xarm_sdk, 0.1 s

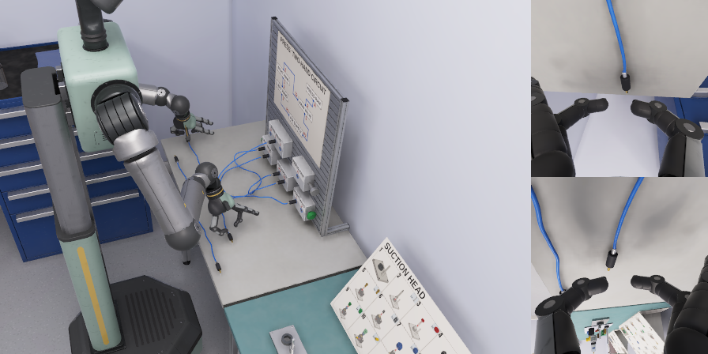R 385 -162 42, 26 -36 -90, 94 32 14, 27, tips 0 -23 129, 23 103 129, 0 21 131, -23 103 129. L 383 428 45, 19 40 -90, -97 21 -12, 26, tips 0 23 129, 23 -101 131, 0 -21 131, -23 -102 129. Base. Camera -18 -1386 1427, 29 69 -66, 93 -36 4
right.set_servo_cartesian([384.6, -161.6, 42.1, 171.0, 24.6, 105.1])
right.set_gripper_position(179)
right.move_thumb(0.0, -23.0, 128.8)
right.move_index(23.0, 102.5, 129.1)
right.move_middle(0.0, 21.3, 130.6)
right.move_ring(-23.0, 102.7, 128.9)
left.set_servo_cartesian([383.3, 428.0, 44.5, -172.4, 25.2, -98.9])
left.set_gripper_position(178)
left.move_thumb(0.0, 22.8, 128.7)
left.move_index(23.0, -100.9, 130.8)
left.move_middle(0.0, -21.3, 130.7)
left.move_ring(-23.0, -102.4, 129.2)
base.move(0.0, 0.0, 0.0)

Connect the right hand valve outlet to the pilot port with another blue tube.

right.set_servo_cartesian([382.2, -161.1, 33.5, 171.8, 24.7, 104.9])
right.move_thumb(0.0, -22.9, 128.9)
right.move_index(23.0, 102.5, 128.8)
right.move_middle(0.0, 21.1, 130.9)
right.move_ring(-23.0, 103.0, 128.6)
left.set_servo_cartesian([383.1, 427.7, 34.7, -172.0, 25.1, -100.7])
left.move_thumb(0.0, 23.3, 128.9)
left.move_index(23.0, -103.4, 129.1)
left.move_middle(0.0, -20.6, 130.9)
left.move_ring(-23.0, -102.1, 129.7)
base.move(0.2, 0.0, 0.0)
